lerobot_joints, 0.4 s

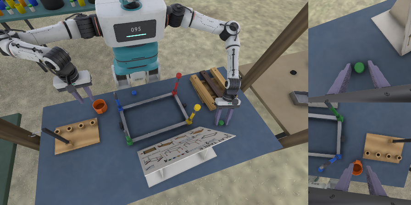R joints 110 68 -94 119 104 -99 50, 373 -300 248, 0 0 -100, 4 -100 0, 38. L joints 74 66 -99 82 82 -36 8, 580 425 20, 49 -11 -87, -22 -98 0, 52. Torso joints 386. Base. Camera 806 -91 854, -48 15 -86, 25 97 3
{"right_j1.pos": 109.5, "right_j2.pos": 68.1, "right_j3.pos": -93.5, "right_j4.pos": 119.5, "right_j5.pos": 103.6, "right_j6.pos": -99.2, "right_j7.pos": 49.8, "right_grip.pos": 30, "left_j1.pos": 73.9, "left_j2.pos": 66.0, "left_j3.pos": -98.9, "left_j4.pos": 82.3, "left_j5.pos": 82.0, "left_j6.pos": -36.0, "left_j7.pos": 8.0, "left_grip.pos": 41, "t1.pos": 386.4, "forward.pos": 0.0, "left.pos": 0.0, "turn_left.pos": 0.0}

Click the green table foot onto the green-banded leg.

{"right_j1.pos": 109.5, "right_j2.pos": 68.1, "right_j3.pos": -93.5, "right_j4.pos": 119.5, "right_j5.pos": 103.6, "right_j6.pos": -99.2, "right_j7.pos": 49.8, "right_grip.pos": 30, "left_j1.pos": 74.0, "left_j2.pos": 66.0, "left_j3.pos": -98.9, "left_j4.pos": 82.3, "left_j5.pos": 82.0, "left_j6.pos": -36.0, "left_j7.pos": 8.0, "left_grip.pos": 9, "t1.pos": 386.4, "forward.pos": -0.1, "left.pos": 0.0, "turn_left.pos": 0.0}
